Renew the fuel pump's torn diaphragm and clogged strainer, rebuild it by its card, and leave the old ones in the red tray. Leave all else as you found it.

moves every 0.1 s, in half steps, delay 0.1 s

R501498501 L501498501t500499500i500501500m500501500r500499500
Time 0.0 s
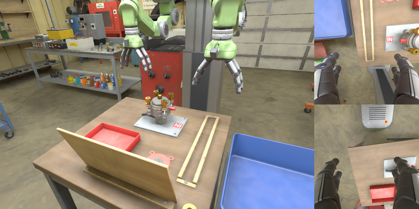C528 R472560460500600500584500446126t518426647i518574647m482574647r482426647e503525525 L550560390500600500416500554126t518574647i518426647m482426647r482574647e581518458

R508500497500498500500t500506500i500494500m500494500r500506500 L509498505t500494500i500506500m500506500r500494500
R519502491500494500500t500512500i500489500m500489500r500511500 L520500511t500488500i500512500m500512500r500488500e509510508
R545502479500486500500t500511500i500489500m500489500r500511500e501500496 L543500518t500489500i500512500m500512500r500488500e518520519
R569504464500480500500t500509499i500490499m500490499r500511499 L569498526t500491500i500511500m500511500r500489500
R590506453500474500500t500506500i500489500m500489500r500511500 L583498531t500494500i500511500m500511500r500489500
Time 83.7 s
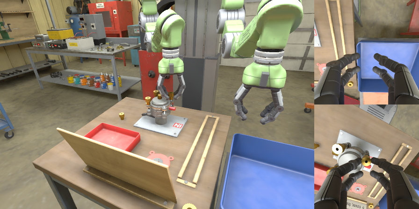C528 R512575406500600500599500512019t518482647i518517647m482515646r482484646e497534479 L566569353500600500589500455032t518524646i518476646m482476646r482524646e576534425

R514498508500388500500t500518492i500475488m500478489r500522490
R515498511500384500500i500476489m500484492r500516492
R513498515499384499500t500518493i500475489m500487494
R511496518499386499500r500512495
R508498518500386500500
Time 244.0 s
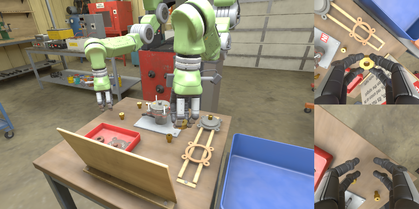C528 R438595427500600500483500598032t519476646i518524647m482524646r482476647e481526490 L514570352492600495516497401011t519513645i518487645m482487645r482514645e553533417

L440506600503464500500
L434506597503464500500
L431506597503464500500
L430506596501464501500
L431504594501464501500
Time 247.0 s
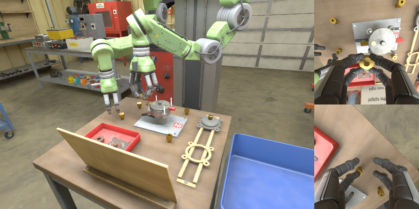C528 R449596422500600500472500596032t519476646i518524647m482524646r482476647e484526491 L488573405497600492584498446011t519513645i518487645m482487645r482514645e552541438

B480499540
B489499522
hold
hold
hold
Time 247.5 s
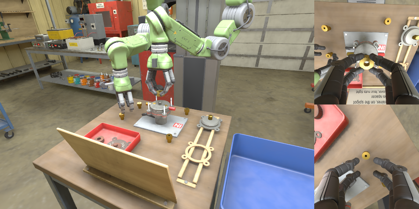C528 R460595420500600500462500593032t519476646i518524647m482524646r482476647e488526491 L500572407498600491589498455011t519513645i518487645m482487645r482514645e563541448

hold
hold
hold
hold
hold
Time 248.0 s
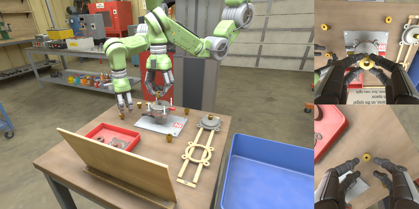C528 R460595420500600500462500593032t519476646i518524647m482524646r482476647e488526491 L500572407498600491589498455011t519513645i518487645m482487645r482514645e562541447

hold
hold
L501506501503500500500
L503512503506500500500
L503516500507500498500
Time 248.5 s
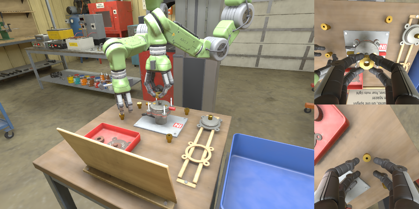C528 R460595419500600500462500593032t519476646i518524647m482524646r482476647e488526491 L500574407498600494589499455011t519513645i518487645m482487645r482514645e562541447

L501518499508500497500
L500520497508498497500
L500520497507498498500
L501518499
L503516503t499496499i501510496m501507498r501489496
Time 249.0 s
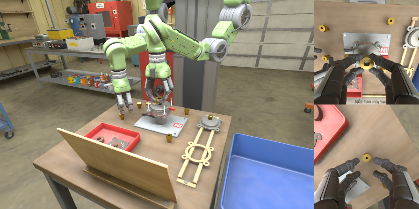C528 R460595419500600500462500593032t519476646i518524647m482524646r482476647e488526491 L500579406500600500590500456011t519513645i518487645m482487645r482513645e561542445

L503516503
L501514501i501509497m501507498r501489496
L500506500
hold
hold
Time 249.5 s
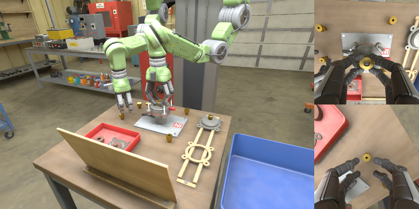C528 R460595420500600500462500593032t519476646i518524647m482524646r482476647e488526491 L500582406500600500590500456011t518513645i518487645m482487645r482513645e561544445

Lt500498499i501505498m501503499r501495498
L501502501500502500500t501500500i500501500m500501500r500499500
Lt500501500i500499500m500499500r500501500
Lt500502500i500498500m500498500r500501500
Lt499503500i500498500m500497500r500502500
Lt499503500i500497500m500497500r500503500
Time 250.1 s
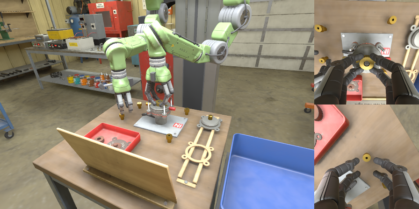C528 R460595419500600500462500593032t519476646i518524647m482524646r482476647e488526491 L500582406500600500589500455014t519515645i518485646m482486645r482515646e561544446

L501498501t500506500i500494500m500494500r500507500
L501496501t500506501i500494501m500494501r500506501
L501484501m500495501r500505501
L503470500m500497501
L507452493500498500500
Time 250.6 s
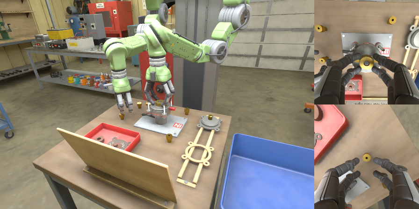C528 R460595419500600500462500593032t519476646i518524647m482524646r482476647e488526491 L500581406500600500589500455028t518522646i518478646m482479646r482522646e561543445

L513444480i500499500m500499500
L527464454
L543492428
L552516409
L556532402
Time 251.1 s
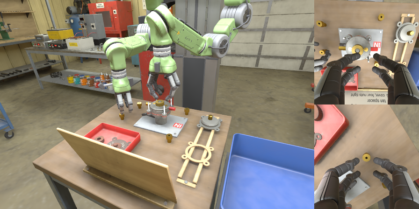C528 R460595420500600500462500593032t519476646i518524647m482524646r482476647e488526491 L505572396500600500590500456030t518523646i518477647m482477646r482522647e561537442

L557538400
L556540402
L556544402
L555550406
L547560421
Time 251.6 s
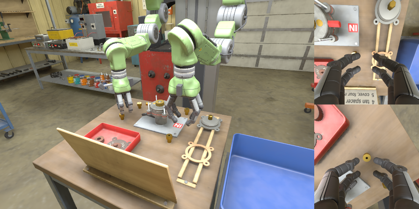C528 R460595419500600500462500593032t519476646i518524647m482524646r482476647e488526491 L523584367500600501590500456030t518523646i518477647m482477646r482522647e563540428

L535564439
L519554465
L507538490
L501520501
hold
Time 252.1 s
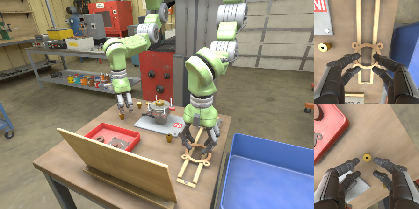C528 R460595419500600500462500593032t519476646i518524647m482524646r482476647e488526491 L529597355500600501590500456030t518523646i518477647m482477646r482522647e564542424

hold
Le500470497
hold
hold
L500498500500502500500t500506500i500494500m500494500r500506500
Lt500511500i500489500m500488500r500512500
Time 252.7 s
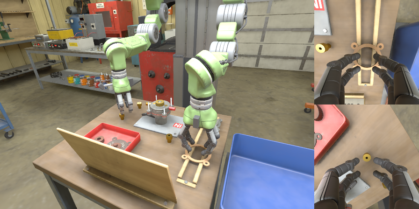C528 R460595419500600500462500593032t519476646i518524647m482524646r482476647e488526491 L529598355500600500590500456030t518523646i518477647m482477646r482522647e564542424

Lt500516500i500484500m500484500r500516500
Lt500517500i500482500m500482500r500518500
Lt500517500i500482500m500482500r500518500
L503502503
L503512503500498500500
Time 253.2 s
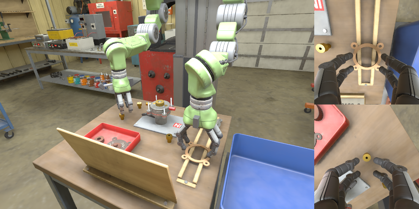C528 R460595419500600500462500593032t519476646i518524647m482524646r482476647e488526491 L529598355500600500589500455076t518547647i518454647m482454647r482546647e564542424

L504524504
L503526503t500501500
L501522501
L500512503
hold
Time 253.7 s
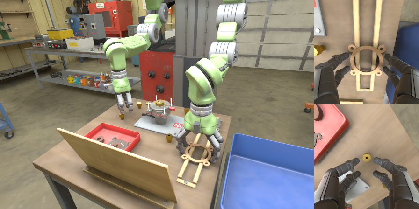C528 R460595419500600500462500593032t519476646i518524647m482524646r482476647e488526491 L530604355500600500590500456084t518550647i518450647m482450647r482550647e564543424

hold
L501498501
Lt500496500i500502500m500503500r500498500
Lt500494500i500504500m500505500r500495500
Lm500505500
Li500505500m500505500r500495500
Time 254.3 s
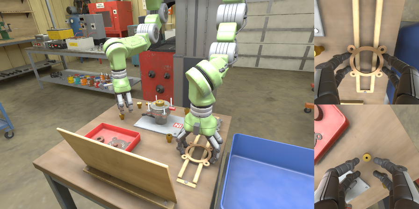C528 R460595419500600500462500593032t519476646i518524647m482524646r482476647e488526491 L530604355500600500590500456076t518545647i518453647m482454647r482546647e564543424

Li500505500m500505500r500495500
Lt500499500i500505500
Lt500501500i500501500m500501500r500499500
Lt500497500i500505500m500506500r500494500
L501496501t500493500i500510499m500511499r500488499
L501486501i500511499
L500472503
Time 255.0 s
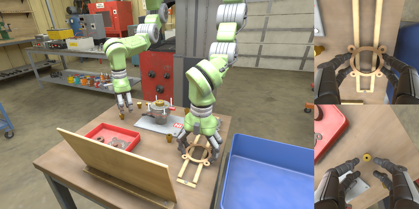C528 R460595419500600500462500593032t519476646i518524647m482524646r482476647e488526491 L530604355500600500590500456071t518544647i518457647m482457647r482543647e564543424

L497452506
L495438512
L489428520
L483428533
L473432549
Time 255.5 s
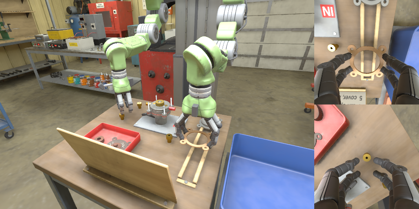C528 R460595419500600500462500593032t519476646i518524647m482524646r482476647e488526491 L527587360500600499590500456071t518544647i518457647m482458646r482543647e563541426

L465440563
L458450581
L451460591
L447468598
L444470601
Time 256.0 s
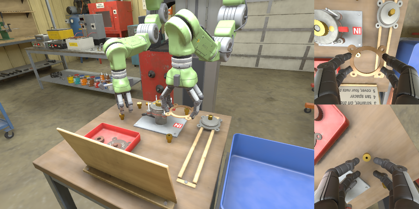C528 R460595419500600500462500593032t519476646i518524647m482524646r482476647e488526491 L516574378500600499590499456071t518544647i518457647m482458646r482543647e562539434

L444476604
L445484600
L455502586
L464522568
L479530540
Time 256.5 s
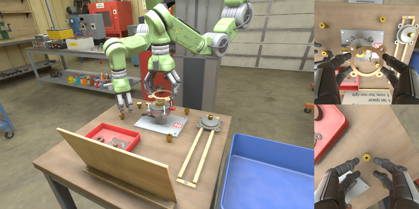C528 R460595420500600500462500593032t519476646i518524647m482524646r482476647e488526491 L501572404501600499590499456071t518544647i518457647m482458646r482543647e560537444

L493528516
L500518506
hold
hold
hold
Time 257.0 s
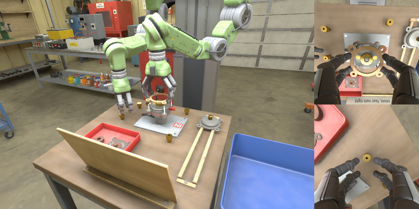C528 R460595419500600500462500593032t519476646i518524647m482524646r482476647e488526491 L500577406501600500590500456071t518544647i518457647m482458646r482543647e561541445

hold
L500506500501502501500
L500516500
L501520499499500501500
L501524501
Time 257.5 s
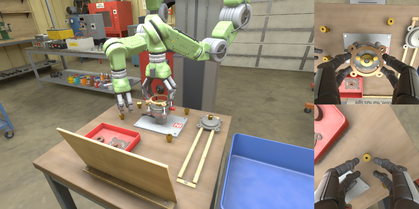C528 R460595419500600500462500593032t519476646i518524647m482524646r482476647e488526491 L500579406500600501589500455071t518544647i518457647m482458646r482543647e561542445

L501522501
L501518501
L501510501
hold
hold
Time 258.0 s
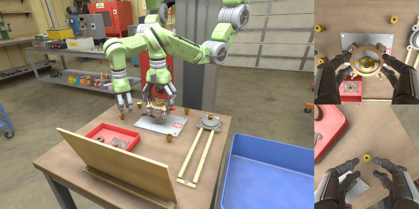C528 R460595419500600500462500593032t519476646i518524647m482524646r482476647e488526491 L500584406500600500589500455071t518544647i518457647m482458646r482543647e562545446

Lt500496500i500507500m500507500r500492500
L501500501500502500500t500499500i500502500m500502500r500497500
Lt500501500i500499500m500499500r500501500
Lt500501500i500499500m500499500r500501500
Lt500502500i500498500m500498500r500502500
L501496501500498500500t500503500i500498500m500498500r500502500
L501484501t500503500i500497500m500497500r500503500
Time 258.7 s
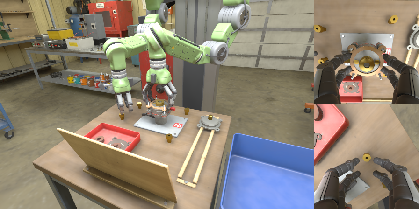C528 R460595419500600500462500593032t519476646i518524647m482524646r482476647e488526491 L500584406500600500589500454075t518546647i518455647m482456647r482545647e562545446

L501470501i500497500m500496500
L506452500
L515440498
L541450494
L569472488
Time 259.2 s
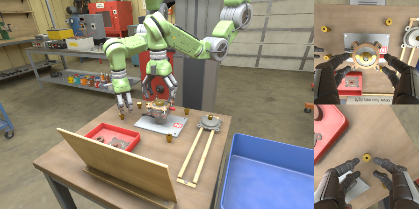C528 R460595419500600500462500593032t519476646i518524647m482524646r482476647e488526491 L501574406500600500589500455080t518548647i518452647m482452647r482548647e561539445

L594500481
L607520479
L611534478
L611540478
L607550479
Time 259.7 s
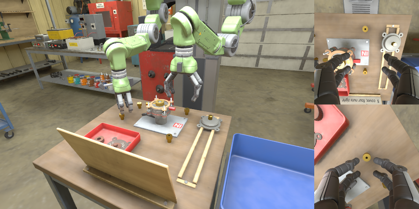C528 R460595419500600500462500593032t519476646i518524647m482524646r482476647e488526491 L529576401499600500589501455081t518549647i518452647m482452647r482548647e579540455

L600562481
L577574485
L552578491
L525562496
L508540500
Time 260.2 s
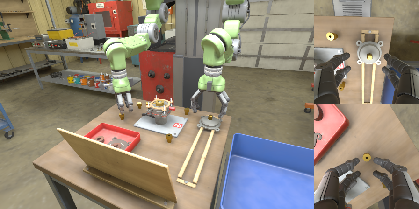C528 R460595419500600500462500593032t519476646i518524647m482524646r482476647e488526491 L549592397499600501589501455081t518549647i518452647m482452647r482548647e584547463

L504520501
hold
hold
hold
L500512503t500502500i500497500m500498500r500503500
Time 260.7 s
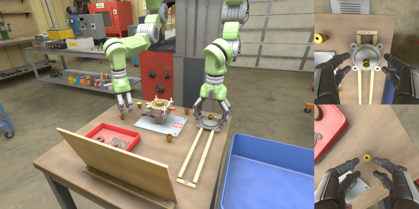C528 R460595419500600500462500593032t519476646i518524647m482524646r482476647e488526491 L550598397500600500589500455081t518549647i518452647m482452647r482548647e584548464

L499526504
L499528504500498500500i500498500r500502500
L500522503
L503512503
hold
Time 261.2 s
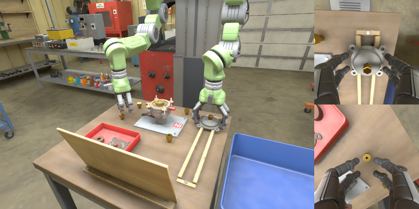C528 R460595419500600500462500593032t519476646i518524647m482524646r482476647e488526491 L550603397500600500590500456085t518550647i518450647m482450647r482550647e585549465

hold
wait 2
Lt500496500i500503500m500503500r500498500
L501500501500502500500t500490500i500508500m500509500r500492500
Lt500488500i500512500m500512500r500489500
Lt500499500i500503500m500503500r500497500
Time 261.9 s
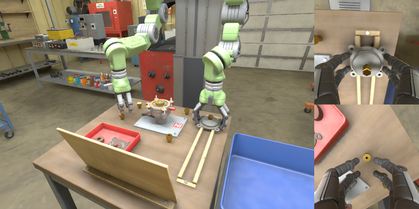C528 R460595419500600500462500593032t519476646i518524647m482524646r482476647e488526491 L550604397500600500590500455078t518546647i518452647m482453647r482548647e585549465

Lt500494499i500513499m500513499r500489499
L499496501t500484497i500526496m500526496r500476496
L499484501t500477496i500533493m500533493r500467493
L499468501
L496448504
L489432506
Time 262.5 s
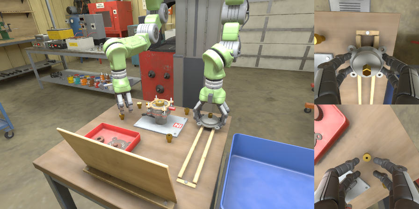C528 R460595419500600500462500593032t519476646i518524647m482524646r482476647e488526491 L550601397500600500589500455069t519543646i518458647m482458646r482542646e585549465

L476426505
L462426508
L441428513
L421436517
L404446520
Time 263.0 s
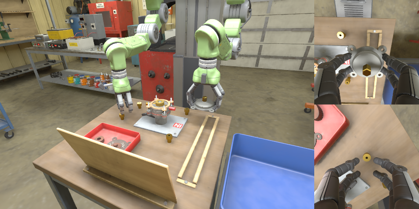C528 R460595419500600500462500593032t519476646i518524647m482524646r482476647e488526491 L541582399500600500589500455069t519543646i518458647m482458646r482542646e582543459

L393456523
L386464525
L386472525
L400492525
L420514518
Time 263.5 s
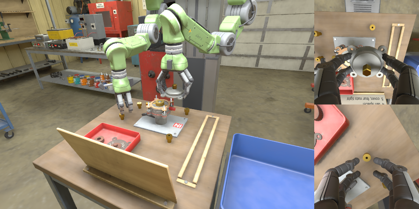C528 R460595419500600500462500593032t519476646i518524647m482524646r482476647e488526491 L509570405501600500589499455069t519543646i518458647m482458646r482542646e565536447

L452526510
L483528503
L499518501
hold
L504500501
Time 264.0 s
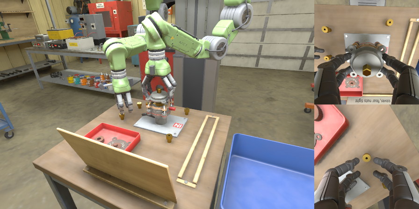C528 R460595419500600500462500593032t519476646i518524647m482524646r482476647e488526491 L499576407500600500589500455069t519543646i518458647m482458646r482542646e561540445

hold
hold
L501506501
L503514500499502501500
L503518500
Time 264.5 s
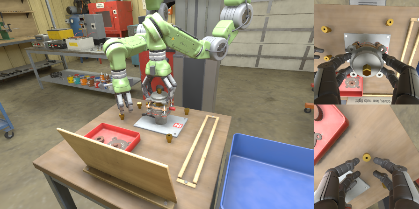C528 R460595419500600500462500593032t519476646i518524647m482524646r482476647e488526491 L500577407500600500589500455069t519543646i518458647m482458646r482542646e561540445

L501518501
L501518501
L501516501
L501510501
L501502501
